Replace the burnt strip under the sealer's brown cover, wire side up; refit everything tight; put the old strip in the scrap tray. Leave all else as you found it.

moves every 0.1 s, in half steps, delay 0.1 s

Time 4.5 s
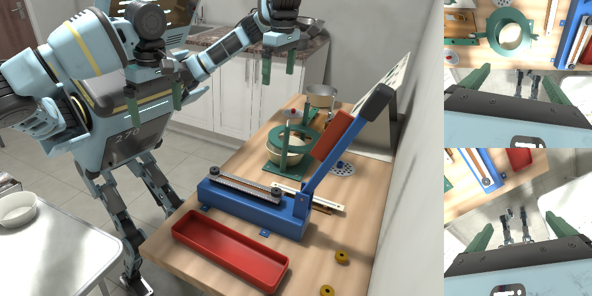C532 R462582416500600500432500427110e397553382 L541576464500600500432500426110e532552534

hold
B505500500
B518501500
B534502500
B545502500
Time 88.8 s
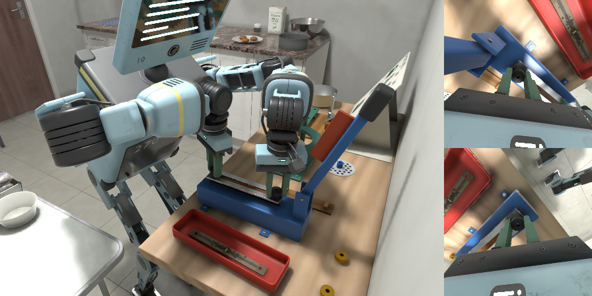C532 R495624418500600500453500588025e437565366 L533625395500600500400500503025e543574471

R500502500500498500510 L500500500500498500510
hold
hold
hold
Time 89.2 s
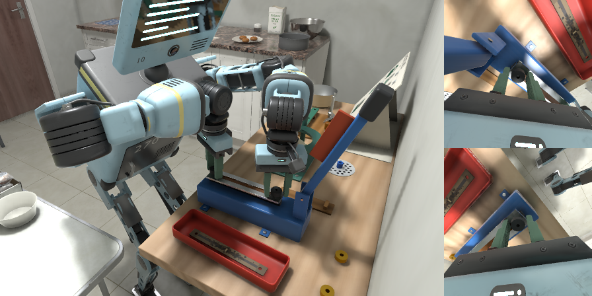C532 R495625418500600500452500588035e437565366 L533625395500600500400500502035e543574471

R500498500500494500500 L500500500500494500500
R500498500500466500500 L500500500500466500500
R500500500500432500500 L500500498500432500500
R500500500500408500500e505520494 L500500498500408500500
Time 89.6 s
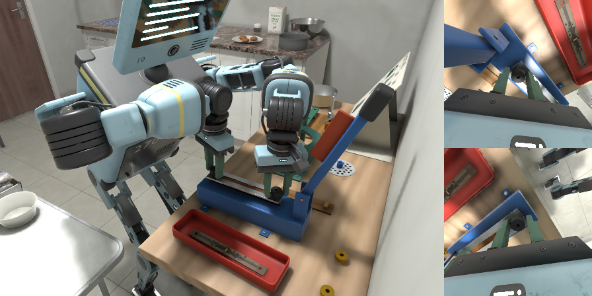C532 R495624418500600500431500572035e437567366 L533625395500600500403500476035e543573471

R500500500500396500500 L500498500500396500500
R500500500500392500500 L500498500500392500500
R500500500500390500500e505524494 L500500500500390500500e494484505
R500500500500390500500 L500500500500390500500
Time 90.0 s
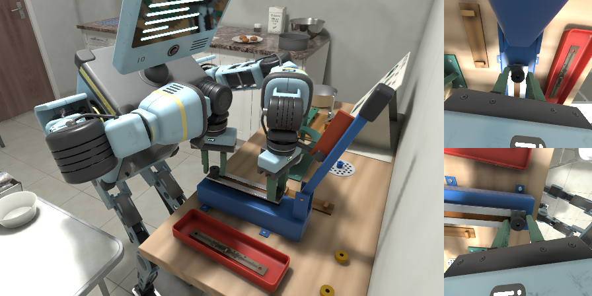C532 R495624418500600500400500499035e439573364 L533625395500600500451500413035e541571471

R500500500500390500500 L500500500500390500500
R500500500500390500500e506522495 L500500500500390500500e492484501
R500500500500390500500 L500500500500390500500
R500500500500390500500 L500500500498390500500
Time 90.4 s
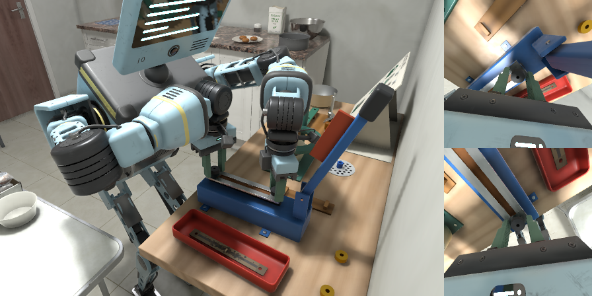C532 R495624418500600500426500433035e440577363 L533625395500600501522500402035e540568471

R500500500500390500500e506518499 L500500500498390500500e490478503
R500500500500390500500 L500500500500390502500
R500500500500392500500 L500498500500394502500
R500500500500402500500e506518499 L500500500500402500500
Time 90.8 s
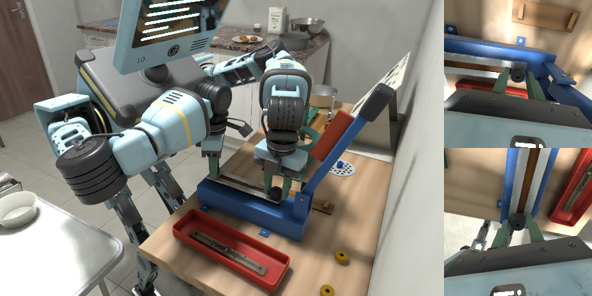C532 R495624418500600500511500401035e442583363 L533625395499600500591501459035e538564472

R500500500500418500500 L500500500500418500500
R500500500500452500500 L498500500500452500500
R500502500498484500500 L500500500
L500498500500498500500
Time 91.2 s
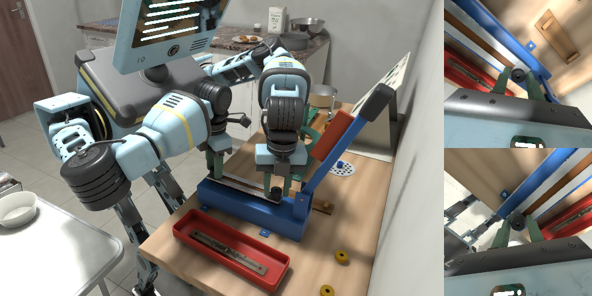C532 R495624418500600500548500412035e442585363 L533625395500600500600500498035e536562471

R500500500500500500500
L500500500
R500500500500500500487 L500500500500500500487
hold
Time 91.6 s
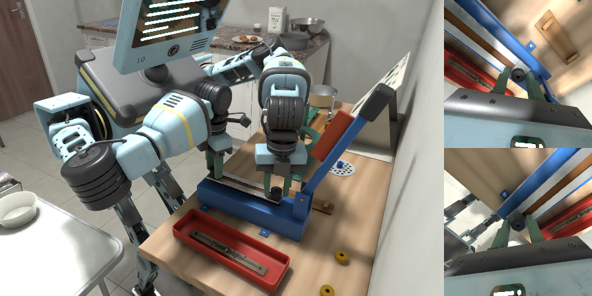C532 R495624418500600500548500412027e442585363 L533625395500600500600500498030e536562471

hold
L500500500
R500500500500506500500 L500500500500506500500
R500500500500536500500 L500500500500536500500
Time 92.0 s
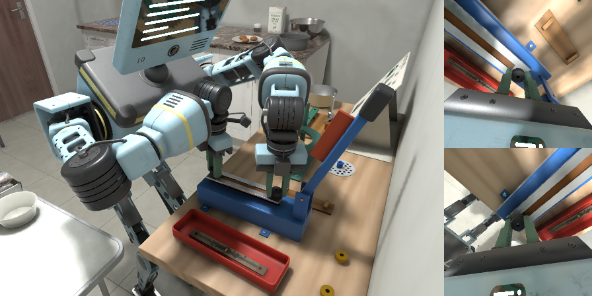C532 R495624418500600500548500412025e442585363 L533625395500600500600500497025e536562472

R500500500500568500500e494482501 L500500500500568500500e504506500
R500500500500590500500 L500500500500592500500
R500500500500604500500 L500500500500604500500
R500498500500610500500 L500502500500608500500
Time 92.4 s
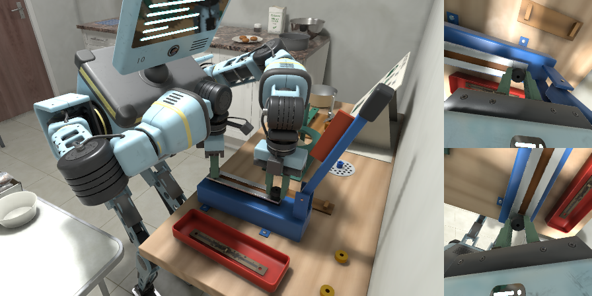C532 R495624418500600500484500401025e441581363 L533625395500600500578500437025e538565472

R500498500500610500500e492474503 L500502500500610500500
R500498500500610500500 L500502500500610498500
R500498500500610500500 L502502500500610500500e506512499
R500498500500610500500 L502502500500610500500
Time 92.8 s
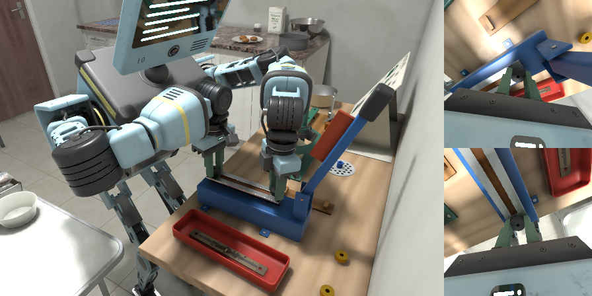C532 R495624418500600500416500445025e440576364 L533625395500600500505500400025e540568471

R500498500500610500500 L502502500500610500500
R500498500500610500500e493472507 L502502500500610500500
R500498500500610500500 L502502500498610500500
R500498500500610500500 L502502500498610500500e506510499
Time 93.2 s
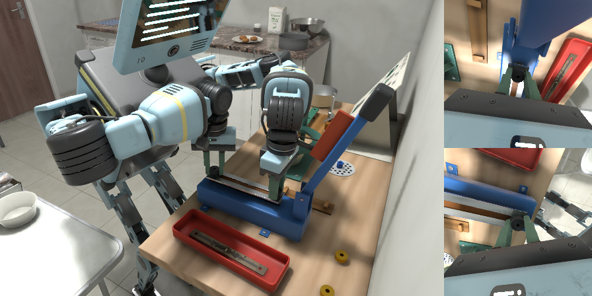C532 R495624418500600500403500526025e438571365 L533625395500600500429500429025e542572471

R500498500500608500500 L502502500500608500500
R500498500500598500500 L500502500500598500500
R500498500500582500500e493474509 L500502498498582500500
R500498500500548500500 L500502500500548500500
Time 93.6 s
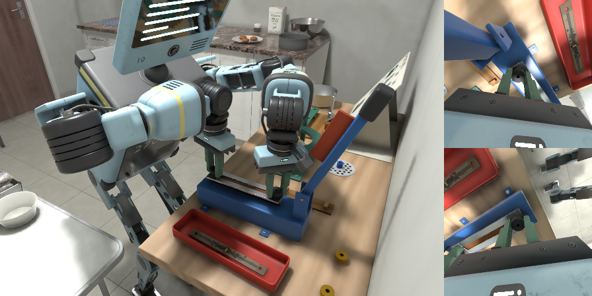C532 R495624418500600500440500580025e437567366 L533625395500600501401500488025e543574471

L500502500500516500500
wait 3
R500496500
hold
hold
R500494500500500500510 L500502500500500500510
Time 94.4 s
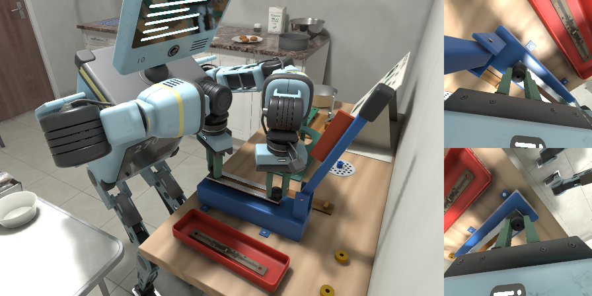C532 R495624418500600500451500587025e437565366 L533625395500600500400500502025e543575471

hold
hold
R500502500
R500502500500482500500 L500500498500482500500
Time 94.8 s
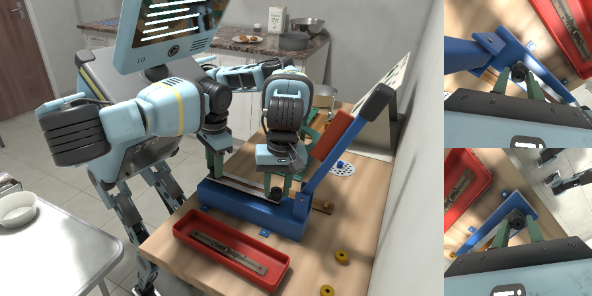C532 R495624418500600500451500587035e436565366 L533625395500600500400500502035e543575471

R500502500500448500500 L500500498500448500500
R500500500500420500500 L500500500500418500500e496486502
R500500500500402500500 L500500500500400500500
R500500500500392500500e505522494 L500498500500394500500
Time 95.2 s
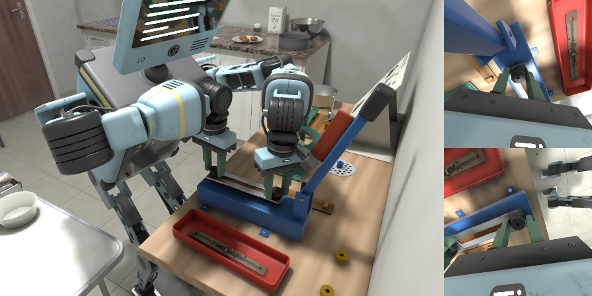C532 R495624418501600500413500549035e438569365 L533625395500600500414500449035e542572471

R500502500500390500500 L500500500500392500500
R500500500500390500500 L500498500500390500500
R500500500500390500500e508522495 L500500500500390500500e492482503
R500500500498390500500 L500500500500390500500
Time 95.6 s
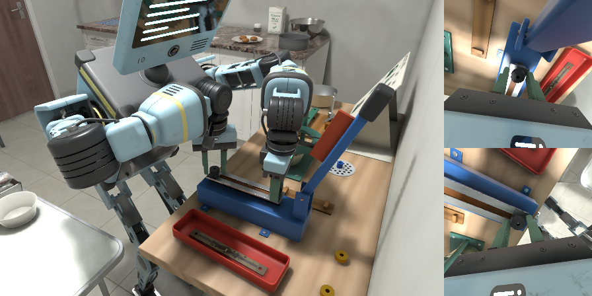C532 R495624418500600500405500468035e439575364 L533625395500600500480500402035e541570471

R500500500500390500500 L500498500500390500500
R500500500500390500500e506524495 L500500500500390500500
R500500498500390500500 L500500500500390500500
R500500500500390500500e506518499 L500500500500390500500e490482503
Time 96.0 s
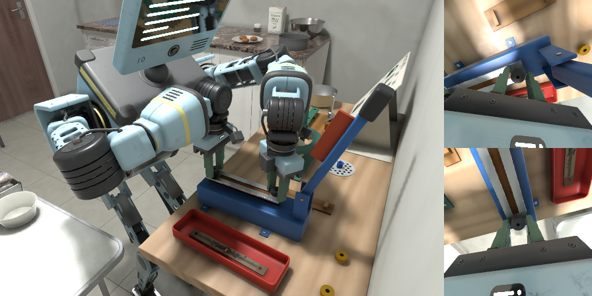C532 R495624418501600500461500408035e441580363 L533625395500600500559500419035e539566471

R500500502500390500500 L500500500500390500500
R500500500500396500500 L500498500500396500500
R500500500498408500500e506514499 L500500500498408500500e488478503
R500500500500434500500 L500500500500434500500
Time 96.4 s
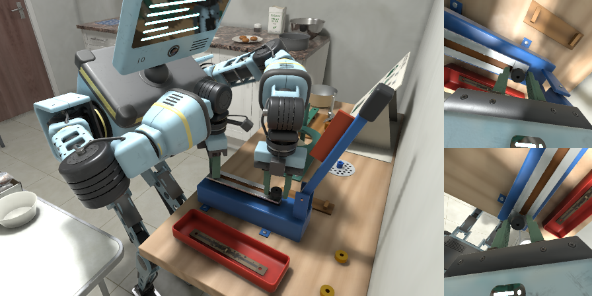C532 R495624418501600500536500407035e442584363 L533625395500600500599500484035e537562472

R498500500500470500500 L500500500500470500500
L500500500
hold
hold
hold
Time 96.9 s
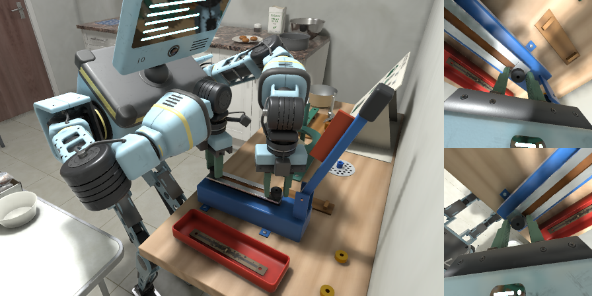C532 R495624418501600500548500412035e442585363 L533625395500600500600500497035e536561471

hold
R500502500
hold
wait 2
R500500500500500500487 L500500500500500500487
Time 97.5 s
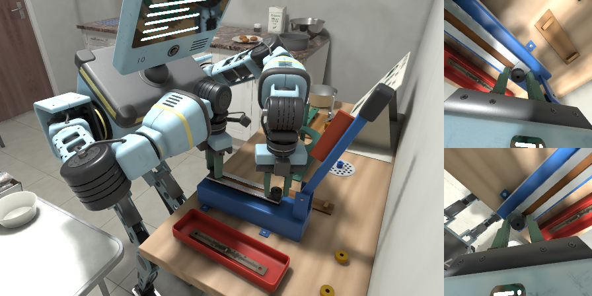C532 R495624418501600500548500412035e442585363 L533625395500600500600500497035e536561471

hold
hold
hold
R500500500500518500500 L500500500500518500500
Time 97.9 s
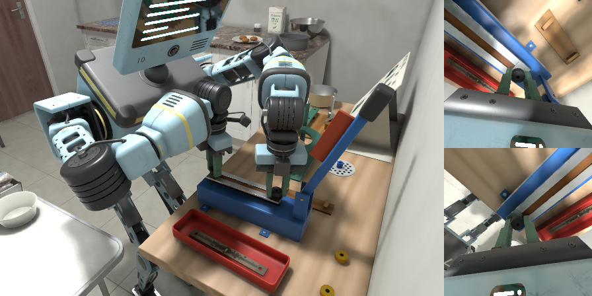C532 R495624418501600500548500412025e442585363 L533625395500600500600500497025e536561471

R500500500500552500500 L500500500500552500500
R502500500500580500500e496480502 L500500500500580500500
R502500500500598500500 L500500500500598500500
R502500500500608500500 L500500500500608500500
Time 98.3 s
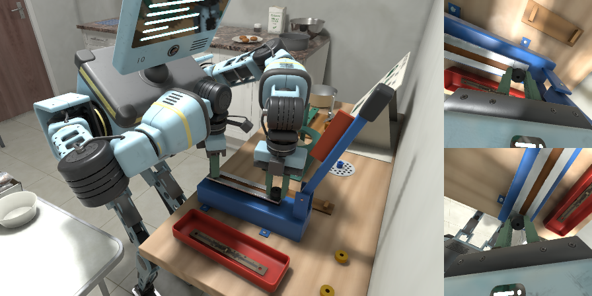C532 R495624418500600500495500400025e441582363 L533625395500600500584500446025e538564472

R502500500500610500500 L500500500500610500500
R502502500500610500500e494476503 L500500500500610500500e506514499
R502502500500610500500 L500500500500610500500
R502502500500610500500 L500500500500610500500
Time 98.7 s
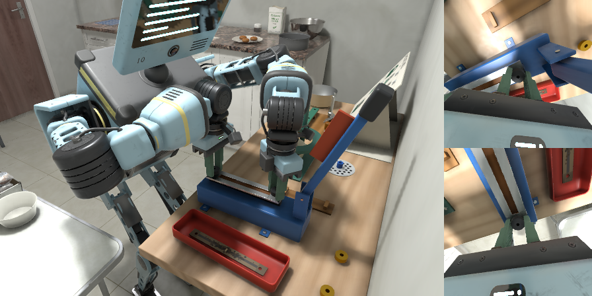C532 R495624418500600500430500429025e440578363 L533625395500600500526500403025e540567471

R502502500500610500500e494476505 L500500500500610500500
R502502500500610500500 L500500500498610500500
R502502500500610500500 L500500500498610500500
R502502500500612500500e493474507 L500500500500610500500e504510500
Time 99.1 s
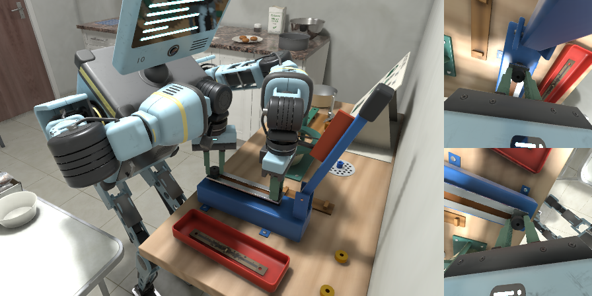C532 R495624418500600500401500515025e439572364 L533625395500600500437500422025e542572471

R502502500500610500500 L500500500500610500500
R500502500500604500500 L500500500498604500500
R500502500500594500500 L500500500498592500500
R500502500500566500500e495480506 L500500500500566500500
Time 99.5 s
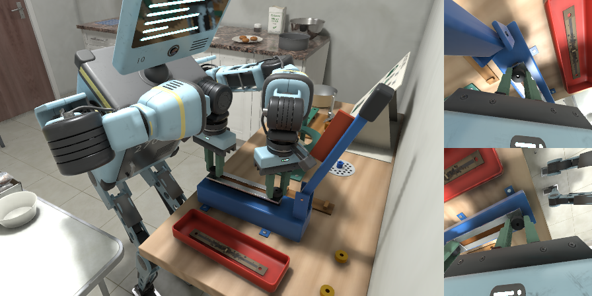C532 R495624418500600500440500580025e437567366 L533625395500600500401500489025e543575471

R500502500500530500500 L500500500500530500500
hold
hold
R500502500500498500510 L500500500500500500510
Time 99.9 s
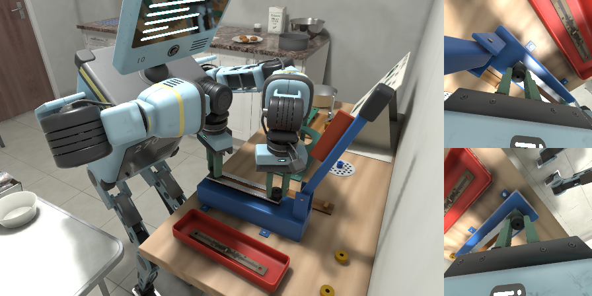C532 R495624418500600500452500588025e437565366 L533625395500600500400500502025e543575471

hold
hold
hold
R500500500500494500500 L500500500500494500500
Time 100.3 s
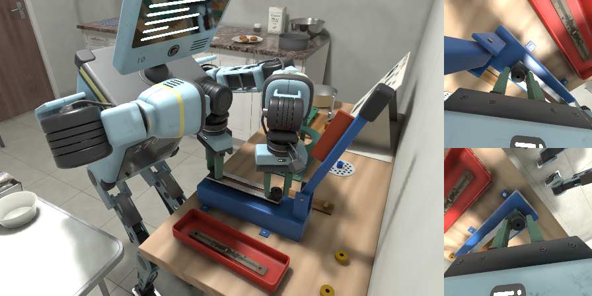C532 R495624418500600500451500587035e437566366 L533625395500600500400500502035e543575471

R500500500500466500500 L500500500500464500500e498492504
R500500500500432500500 L500500500500432500500
R500500500500408500500 L500500500500410500500
R500498500500396500500e505522494 L500500498500396500500
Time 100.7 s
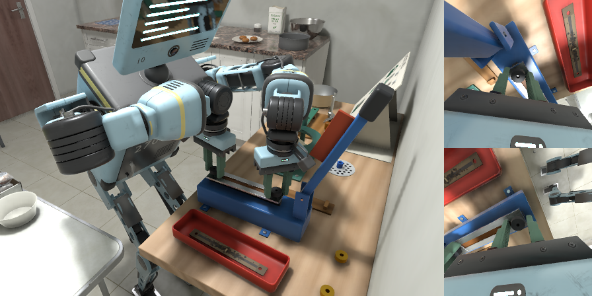C532 R495624418500600500418500557035e438570365 L533625395500600500409500458035e543573471

R500500500500392500500 L500500500500390500500e492480499
R500500500500390500500 L500498500500390500500
R500500500500390500500 L500498500500390500500
R500500500500390500500e506522495 L500502500500390500500
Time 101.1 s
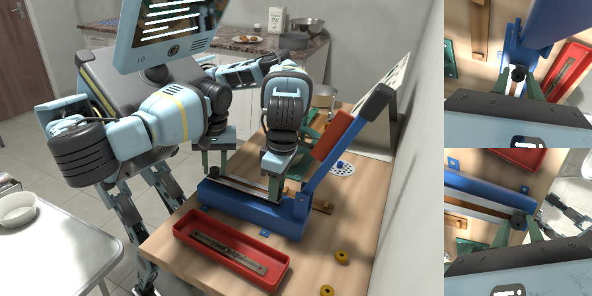C532 R495624418500600500402500478035e439575364 L533625395500600500470500405035e541570471

R500500500500390500500 L500500500500390500500
R500500500500390500500 L500498500500390500500
R500502500500390500500e508520499 L500498500500390500500e490480503
R500500500500390500500 L500500500500390500500
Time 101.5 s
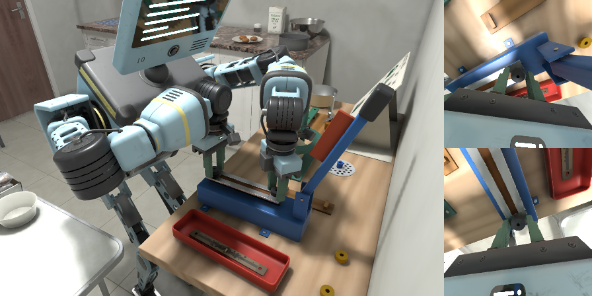C532 R495624418501600500451500413035e441580363 L533625395500600501551500414035e539566471

R500500500500390500500 L500500500498390500500
R500500500498392500500e504516498 L500500500498392500500
R500500500498402500500 L500498500500402502500
R500500500500418502500 L500500500500418502500e486482499
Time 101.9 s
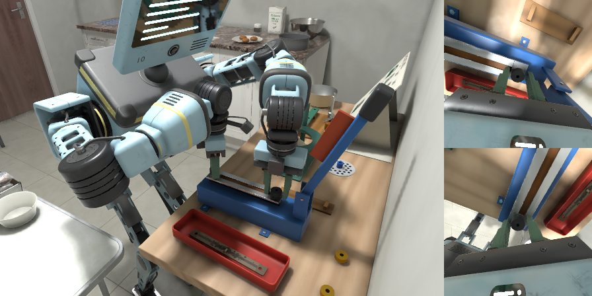C532 R495624418501600500520500402035e442583363 L533625395500600500595500469035e538564472

R500500500500452502500 L500500500500452500500
R500500500500484500500 L500500500
hold
hold
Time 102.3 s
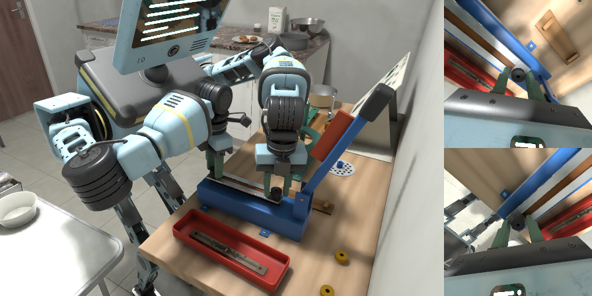C532 R495624418500600500549500413035e443585363 L533625395500600500600500498035e536561471

R500500498500500500482 L500500500500500500482
hold
R500500500
hold
R500500500500506500500 L500500500500506500500
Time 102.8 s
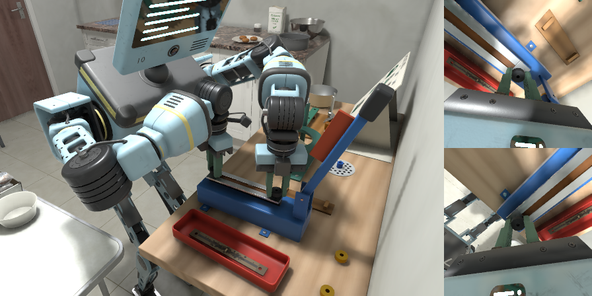C532 R495624418500600500549500413025e443585363 L533625395500600500600500498025e536561471

R500500500500536500500 L500500500500536500500
R500500500500568500500e494482501 L500500500500568500500
R500500500498590500500 L500500500500590500500
R500500500498604500500 L500500500500604498500
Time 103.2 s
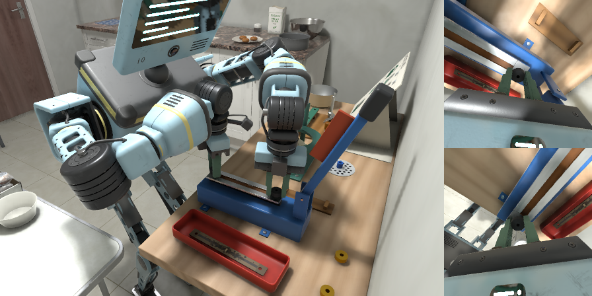C532 R495624418500600500524500403025e442583363 L533625395500600500596500472025e537563472

R500500500498610500500 L500500500500610498500e510512499
R500500500498610500500 L500500500500610498500
R500500500498610500500 L500500500500610498500
R500500500498610500500 L500500500500610498500
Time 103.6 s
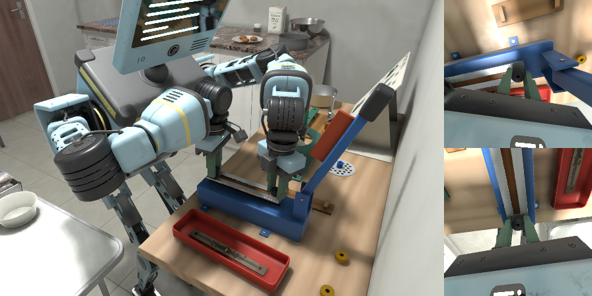C532 R495624418500600500438501422025e440578363 L533625395499600500536501407025e540568471

R500500500498610500500e494474505 L502500500498610498500e508514501
R500500500498610500500 L502500500498610500500
R500500500498610500500 L502500500498610500500
R500500500500610500500e493472507 L502500500498610500500e506510501
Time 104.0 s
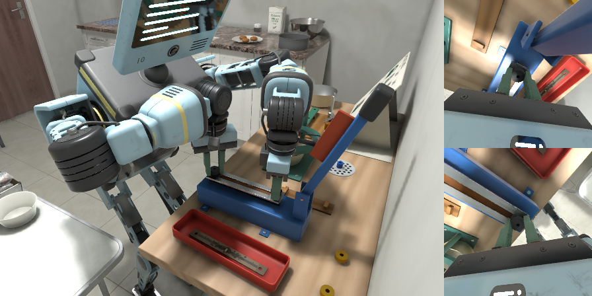C532 R495624418501600500400501494025e439574364 L533625395500600501455501411025e542572471

R500500500500610500500 L500500500498610500500
R500500500500608502500 L500500500498608500500
R500500500500598502500e495474508 L500500500498598500500
R500500500500582500500 L500500500498582500500
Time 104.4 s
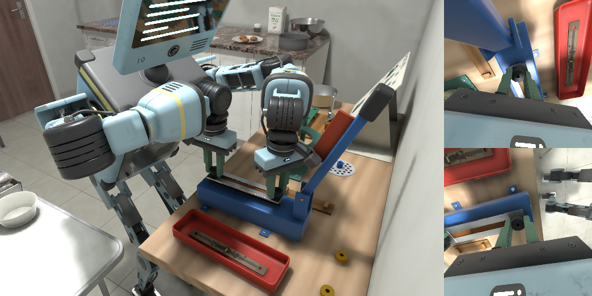C532 R495624418501600500421500562025e438569365 L533625395500600501407500464025e542574471

R500500500500548500500 L500500500498548500500
R500500500500516502500 L500500500498516500500
hold
hold
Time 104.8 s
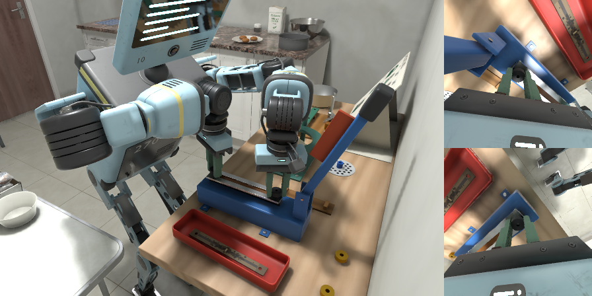C532 R495624418501600500451500587025e437566366 L533625395500600501400500502025e543575471

R500500500500500500511 L500500500498500500511
hold
hold
hold
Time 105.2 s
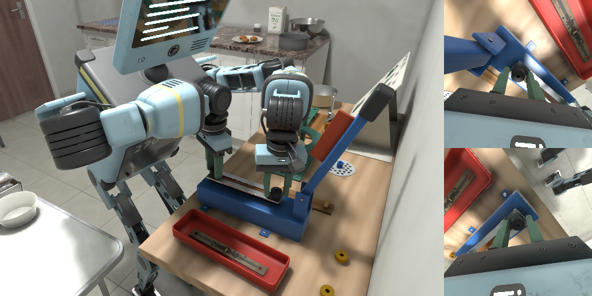C532 R495624418501600500451501587036e437566366 L533625395500600500400500502036e543575471

R500500500500480502500 L500500498500482500500
R500500500500448502500 L500500498500448502500e496490500
R500500500500420500500 L500500500500418502500
R500500500500402500500e505522494 L500500500500402500500
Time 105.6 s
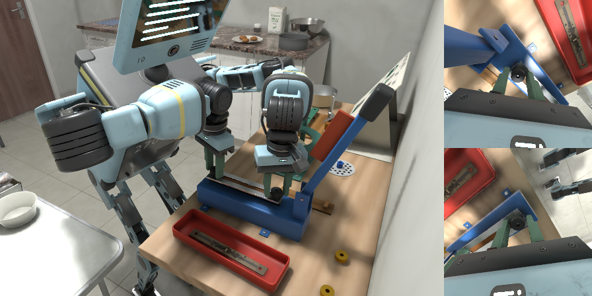C532 R495624418500600500436500577036e437567366 L533625395500600500401500484036e543574471

R500500500500392500500 L500500500500394500500
R500500500500390500500 L500500500500390500500
R500500500500390500500e506522495 L500500500500390500500e494484501
R500500500500390500500 L500500500500390500500
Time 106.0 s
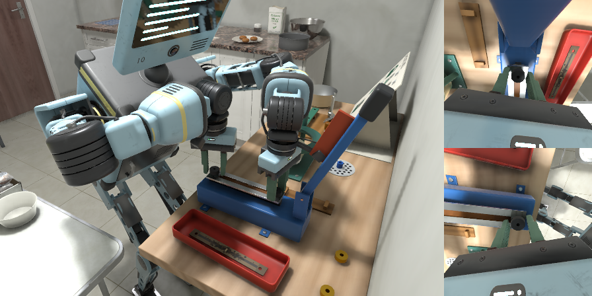C532 R495624418500600500400500498036e439574364 L533625395500600500451500413036e542571471

R500500500500390500500 L500498500500390500500
R500502500500390502500e506520497 L500500500500390500500e492484499
R500500500500390500500 L500500500500390500500
R500498500500390500500 L500500500500390502500e490482499
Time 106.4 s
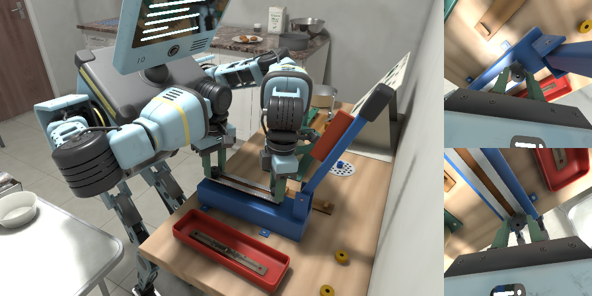C532 R495624418500600500434500425036e440579363 L533625395500600500532500405036e540567471

R500500500500390500500 L500498500500390502500
R500500500500390500500e506518499 L500498500500390500500
R500500500500396500500 L500500500500398500500
R500500500500408500500 L498500500500408500500
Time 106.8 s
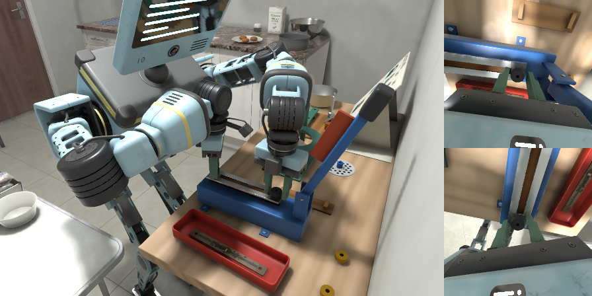C532 R495624418500600500512500401036e442584363 L533625395500600500591501460036e538564471

R500500500500434500500 L500500500500434500500e490482501
R500502500498470500500 L500500500500470500500
hold
R500500500500500500500
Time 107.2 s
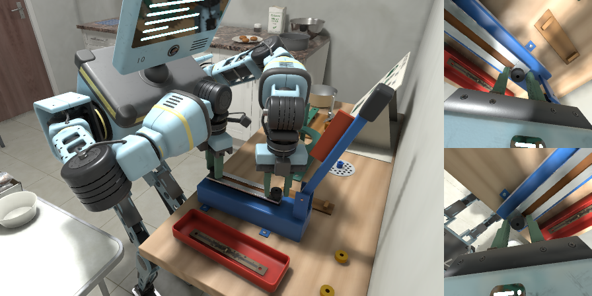C532 R495624418500600500549499413036e443585363 L533625395500600500600500498036e536562471

hold
L500500500
R500500500500500500482 L500500500500500500482
hold
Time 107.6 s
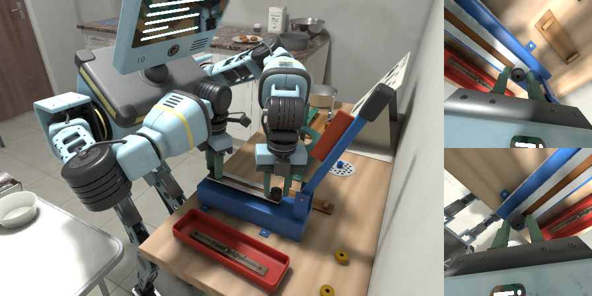C532 R495624418500600500549500413036e442585363 L533625395500600500600500498036e536562471

hold
hold
R500500500500520500500 L500500500500520500500
R500500500500552500492 L500500500500552500492
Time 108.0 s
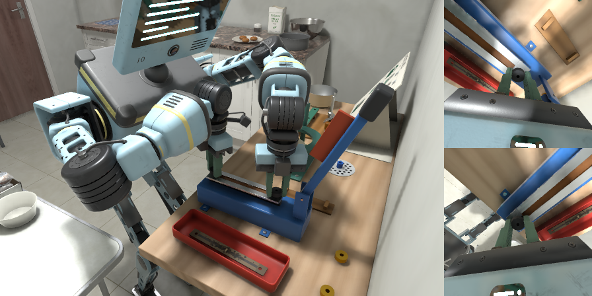C532 R495624418500600500549500413025e442585363 L533625395500600500600500498025e536562471

R500500500500582500500e494482501 L500500500500580500500
R500500500500600500500 L500500500500598500500
R500500500500606500500 L500502500500608498500
R500500500500608500500e494478503 L500502500500610498500e508510501
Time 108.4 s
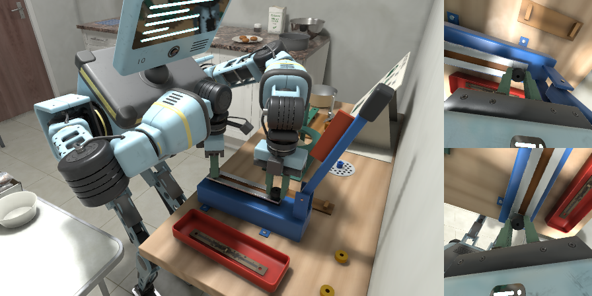C532 R495624418500600500485500401025e441581363 L533625395500600500578501437025e539566471

R500500500500610500500 L500502500500610500500
R500500500500612500500 L502502500498610500500
R500500500500610500500e492476503 L502502500498610500500
R500500500500610500500 L502502500498610500500
